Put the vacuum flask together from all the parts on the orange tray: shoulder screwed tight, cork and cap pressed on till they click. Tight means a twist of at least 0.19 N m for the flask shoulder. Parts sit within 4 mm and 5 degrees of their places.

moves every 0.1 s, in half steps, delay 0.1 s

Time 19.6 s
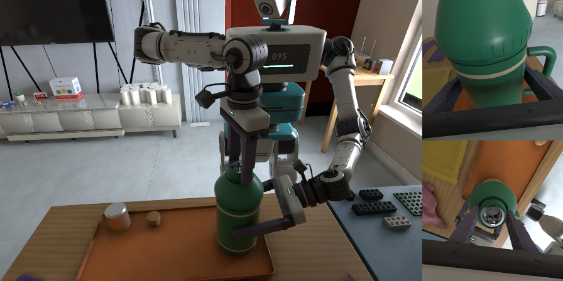C532 R515593358500600500486500599055e461529411 L511629358407537499499500600113e615603421

R497508500501612502500
R497508500501614502500
R497508500501614502500
R498508501501612502500e504486505
R498508501501612502500e504484505
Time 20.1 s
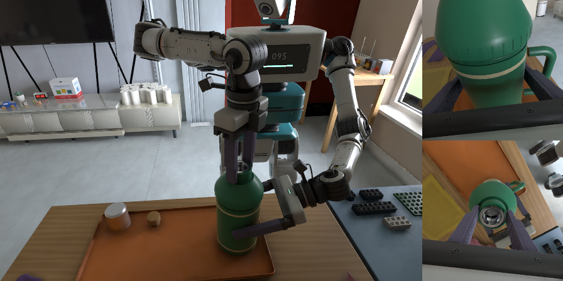C532 R515593358500600500579500562055e462526411 L511629358407537499499500600113e615603421

R498508501501612502500e505486503
R498508501501612502500e505486503
R498508501501614502500e505486503
R498508501501614502500e507488502
R498508501501612502500e507488502
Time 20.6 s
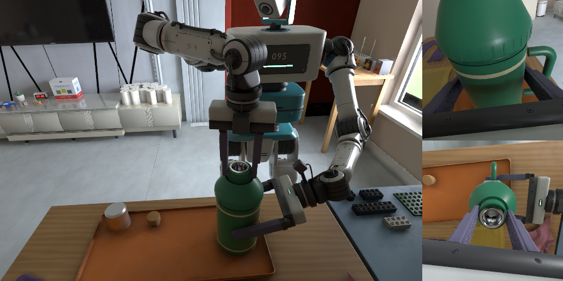C532 R515593358500600500593500463055e463522413 L511629358407537499499500600113e615602421

R498508501501612502500e508486503
R498508501501612502500e510486502
R498506501501612502500e511484504
R498506501501614502500
R498504501501614502500e512480505
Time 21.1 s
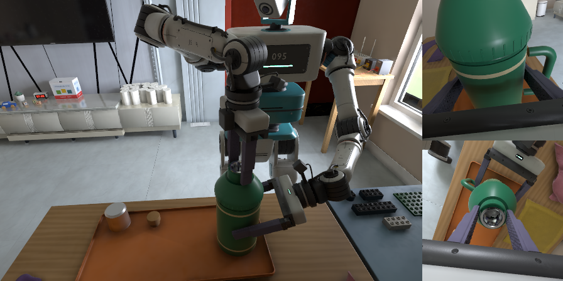C532 R515593358500600500515500401055e465518414 L511629358407537499499500600113e615603421

R498502501501604502510
R500502500501566502500
hold
R500502500502504499500
R500500500502492499500
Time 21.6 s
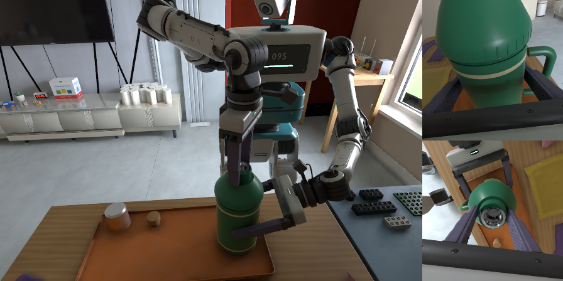C532 R515594358499600500455500411065e467515415 L511629358407537499499500600113e615603421

R500498500500454500500
R500500500500412500500e495510497
R498502501500392500500
R500500500500388500500
R499500498500388500500e492518494
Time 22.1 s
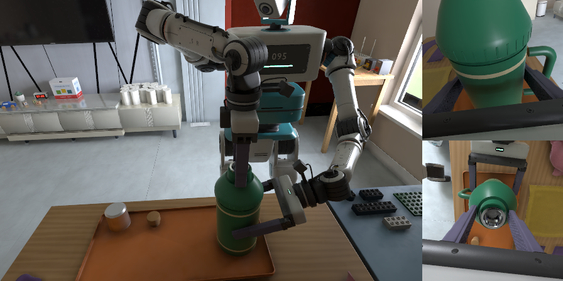C532 R515594358500600500518500402065e465519413 L511629358407537499499500600113e615603421

R499500498500390500500
R500500500502390499500
R500500500501388502500e496516495
R500502500500388500500
R500500500500390500500e497510497
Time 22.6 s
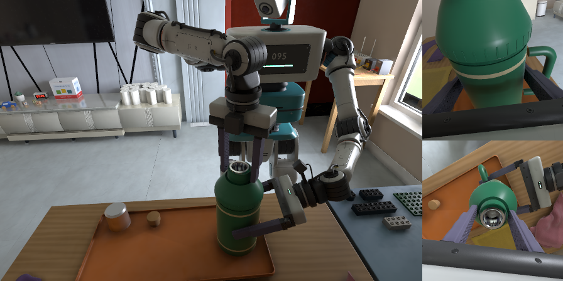C532 R515593358499600500594501467065e463524412 L511629358407537499499500600113e615602421

R499500498500390500500
R500500500500388500500
R500502500502388499500e497512497
R499502498500390500500
R500500500500390500500
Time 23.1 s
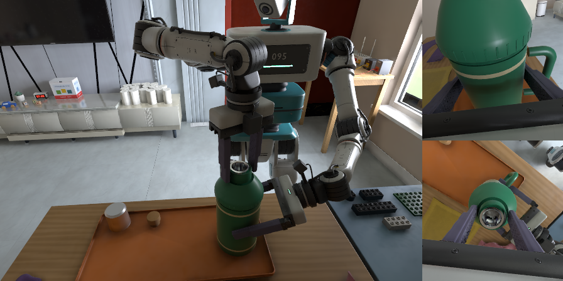C532 R515594358500600500576500564065e462527411 L511629358407537500499500600113e615603421

R500500500500388500500e499510496
R499500498500388500500
R500500500500390500500
R500502500500390500500e500508497
R500500500500388500500
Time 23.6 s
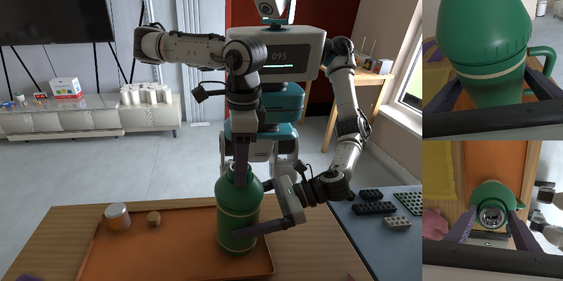C532 R515594358500600500483500599065e461530410 L511629358407537500499500600113e615603421

R500500500500388500500
R500502500500390500500e500508497
R500500500500390500500
R502498499502388499500
R500500500502388499500e500508497
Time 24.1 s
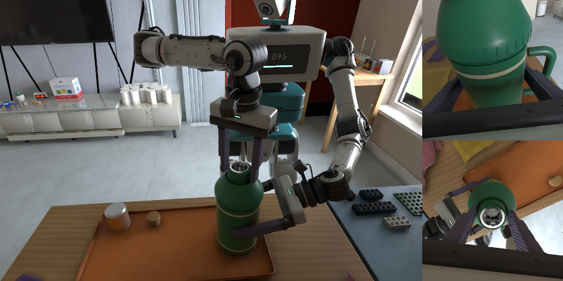C532 R515593358500600500406500535065e461533410 L511629358407537500499500600113e615603421

R500502500500390500500
R500500500500390500500
R499502498500396500500e499508498
R499502498500434500500
hold
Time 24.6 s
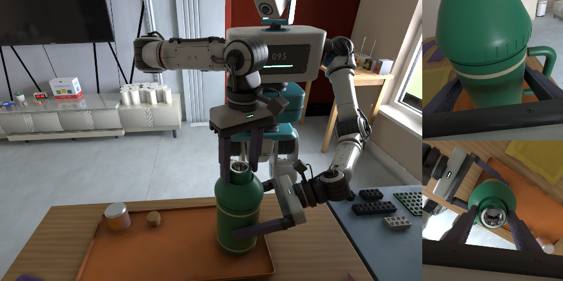C532 R515594358499600500419500442065e461535409 L511629358407537499499500600113e615603421

R500500500
R500500500500500500485
hold
hold
hold
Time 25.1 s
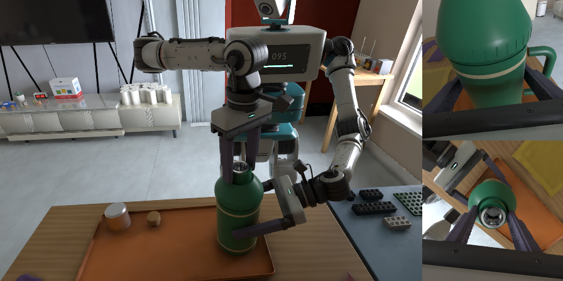C532 R515594358499600500421499438055e461535409 L511629358407536500499500600113e615603421

hold
hold
R499500498500500500495
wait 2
R500500500500548500500
R500500500500594500500e500492503
R499500498500610500500
R499500498500610500500
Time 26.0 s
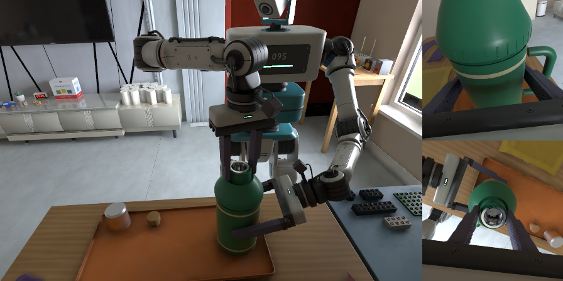C532 R515594358500600501401500488055e461534409 L511629358407537499499500600113e615603421

R499500498498610501500e500488503
R500502500498610501500 L500502500
R499502498498612501500e503486503
R499502498498612501500
R499502498498610501500
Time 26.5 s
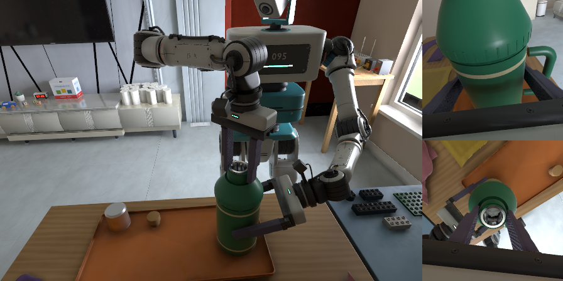C532 R515594358500600500440500580055e461531410 L511629358407537499499500600113e615603421

R499502498500610500500e501488502
R497502500500612500500
R497502500501612502500
R497502500501610502500e504490502
R498502501500610503500
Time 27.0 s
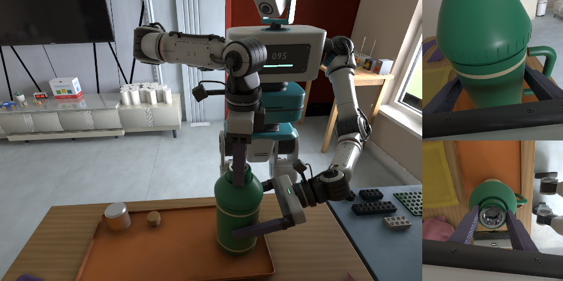C532 R515594358500600500538500592055e461529411 L511629358407537499499500600113e615602421

R498502501500612503500e505484503
R500502500501612502500
R497502500500610500500e505484503
R498502501498610501500
R498502501500612503500
